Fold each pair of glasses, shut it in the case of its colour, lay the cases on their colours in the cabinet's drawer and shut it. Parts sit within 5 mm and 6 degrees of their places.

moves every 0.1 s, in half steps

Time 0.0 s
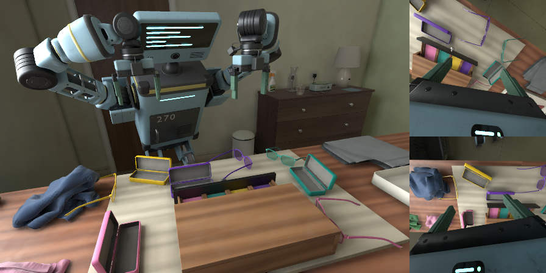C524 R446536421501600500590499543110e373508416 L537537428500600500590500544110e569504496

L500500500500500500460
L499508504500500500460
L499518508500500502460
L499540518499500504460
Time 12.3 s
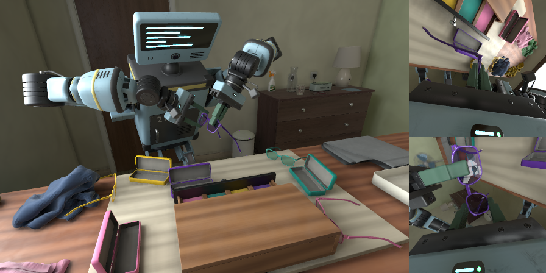C524 R497557429574557536448582476045e380522408 L504557413450583475430444455003e569506494

hold
hold
R500500500500500500495
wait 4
L500500500500500500515
hold
hold
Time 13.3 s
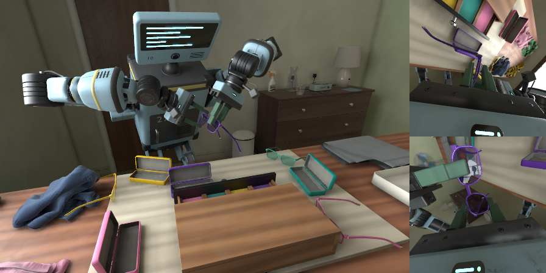C524 R497557429574557536448582476045e380522408 L504557413450583475430444455018e569506494

hold
L500498500
L502494502
L511482505
L521468509e516504514
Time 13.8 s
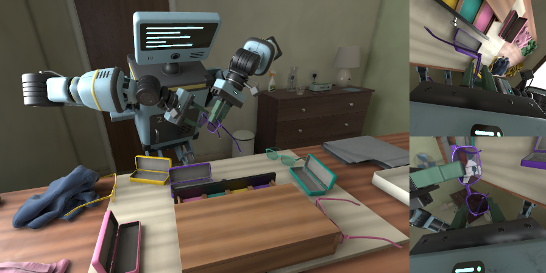C524 R497557429574557536448582476045e380523408 L505555413450583476430444455018e569505495

L533474503496502503500e526520514
L543504490491504509500
L551534477488508516482
L558544470484510518500
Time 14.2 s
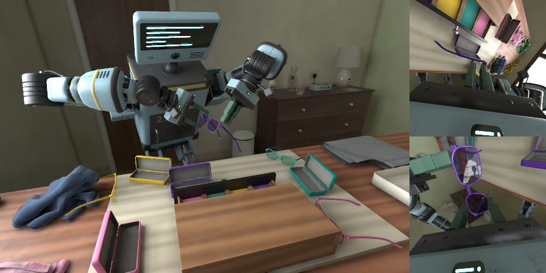C524 R497557429574557536448582476045e380522408 L515556411442577472433436463003e576513498

L546544471486506516500
L519538479491504509500
L491532493495502505500
L478528513
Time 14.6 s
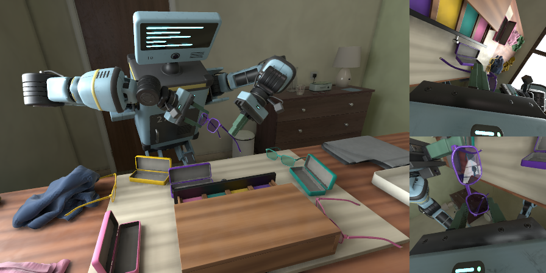C524 R497557429574557536448582476045e380522408 L518564408437571469436430469000e580523497

L475522536
L475512552
L471500555
L463490552
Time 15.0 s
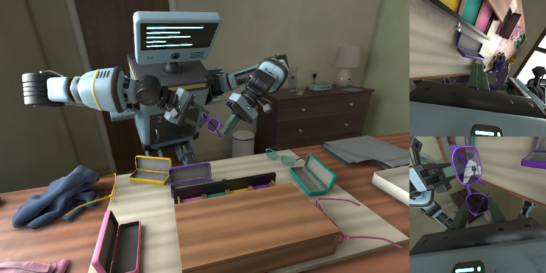C524 R498557429574557536448582476045e380522408 L512566418437571469436430469000e583522503

L457482542e496470515
L456476532
L462474519
L471478510
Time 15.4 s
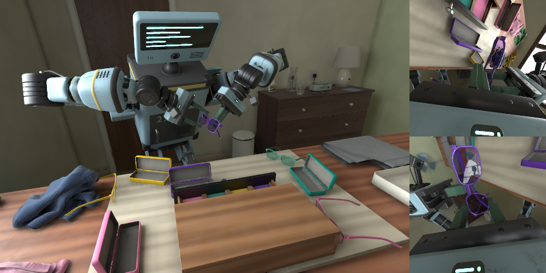C524 R497557429574557536448582476045e380522408 L504561424437571469436430469000e582516505

L480484503
L490490499
L496494499
L500498500
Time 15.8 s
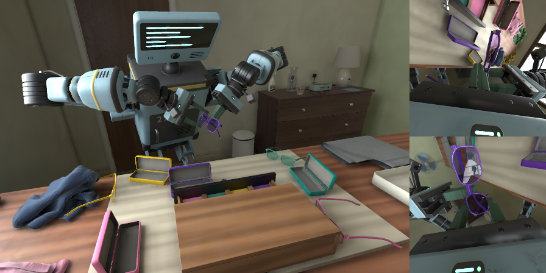C524 R497556429574557536449582476045e380522408 L502560424437571469436430468000e581515505

L507498509
L521498519
L525498537
L518498554
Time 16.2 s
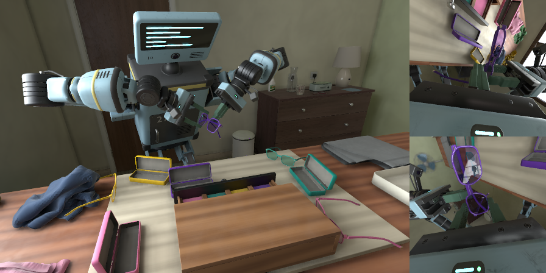C524 R497557429574557536448582476045e380522408 L505559429437571469436430469000e584515509

L502500568
L485506581e521512550
L476514572e521524535
L474520544e512522510
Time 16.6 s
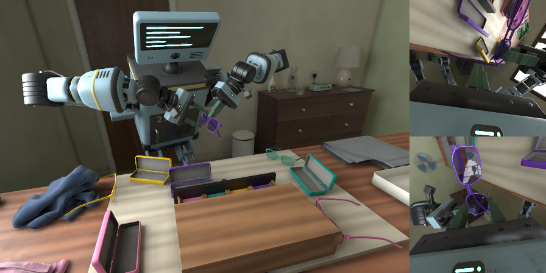C524 R497557429574557536449582476045e380522408 L502561445437571469436430469000e588518520

L479522511
L490526483
L503522461
L517514447
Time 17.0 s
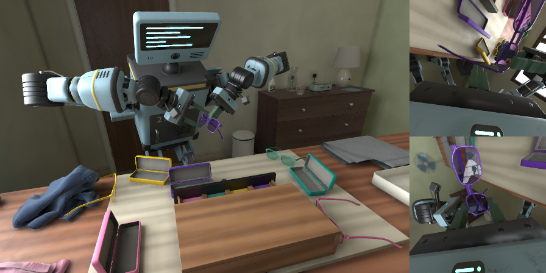C524 R497557429574557536448582476045e380522408 L501565442437571469436430469000e588520516

L522500440
L514486440
L502478445
L496478454
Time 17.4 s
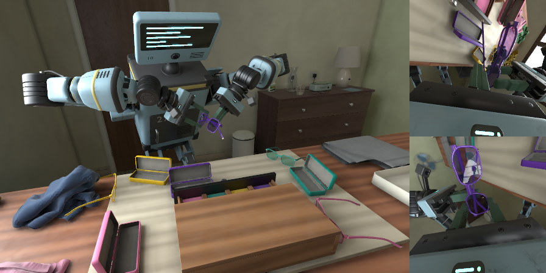C524 R497557429574557536448582476045e380522408 L503563428437571469436430469000e585522508

L494480469
L494486483
L497492492
L497496496
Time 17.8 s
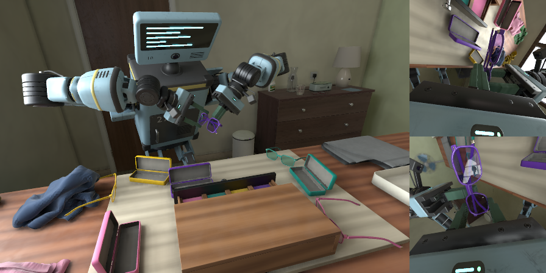C524 R497557429574557536449582476045e380522408 L503560425437571470436430468000e583521504

L504498501
L517500508
L530498514
L537494517
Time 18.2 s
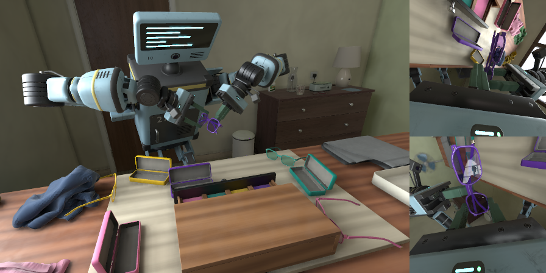C524 R497557429574557536448582476045e380523408 L506560426437571469436430468000e585522507

L528492514
L513496508
hold
hold
hold
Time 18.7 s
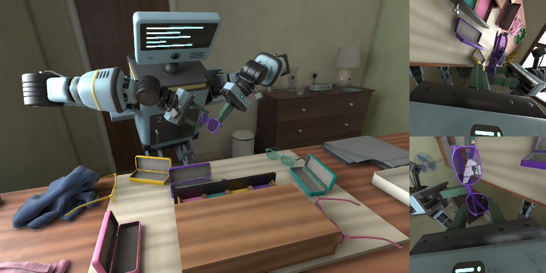C524 R497557429574557536448582476045e380523408 L510559428437571469436430469000e587523510

B501502498
B505506494
B510513487
B516520481
